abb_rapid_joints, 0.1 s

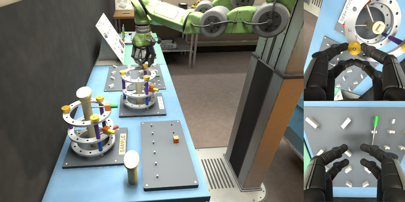R joints 19 -20 77 32 34 -108 -77, 469 -332 75, 0 -1 -100, -3 100 -1, 24, tips 18 -20 147, 18 20 146, -18 21 146, -18 -20 146. L joints -34 6 63 34 45 -128 -72, 494 -75 171, 0 0 -100, 88 48 0, 20, tips 19 18 146, 18 -18 146, -18 -6 142, -18 5 142. Torso joints 818. Base. Camera 524 856 564, -6 -84 -54, -100 8 0
T_ROB_R: MoveAbsJ [19.0,-19.6,76.7,31.7,34.1,-107.5,-76.6], vmax, fine, tool0;
T_ROB_R: g_MoveTo 24.3;
T_ROB_R: Set_thumb [18.3,-20.4,146.7];
T_ROB_R: Set_index [18.4,19.9,146.3];
T_ROB_R: Set_middle [-18.4,20.6,146.3];
T_ROB_R: Set_ring [-18.4,-20.2,146.3];
T_ROB_L: MoveAbsJ [-33.6,6.0,62.7,33.6,45.5,-128.0,-72.0], vmax, fine, tool0;
T_ROB_L: g_MoveTo 20.3;
T_ROB_L: Set_thumb [18.7,17.9,146.2];
T_ROB_L: Set_index [18.4,-18.5,146.5];
T_ROB_L: Set_middle [-18.4,-6.1,141.8];
T_ROB_L: Set_ring [-18.4,4.9,141.9];
Set_torso [818.4];
Set_base [0.0,0.0,0.0];

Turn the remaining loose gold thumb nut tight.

T_ROB_R: g_MoveTo 24.8;
T_ROB_R: Set_thumb [18.3,-20.7,146.8];
T_ROB_R: Set_index [18.4,20.2,146.4];
T_ROB_R: Set_middle [-18.4,20.9,146.4];
T_ROB_R: Set_ring [-18.4,-20.5,146.4];
T_ROB_L: MoveAbsJ [-34.4,5.0,60.5,38.7,47.5,-131.1,-99.1], vmax, fine, tool0;
T_ROB_L: g_MoveTo 5.4;
T_ROB_L: Set_thumb [18.2,-0.3,138.1];
T_ROB_L: Set_index [18.4,7.6,134.5];
T_ROB_L: Set_middle [-18.4,4.9,136.0];
T_ROB_L: Set_ring [-18.4,-6.2,135.8];
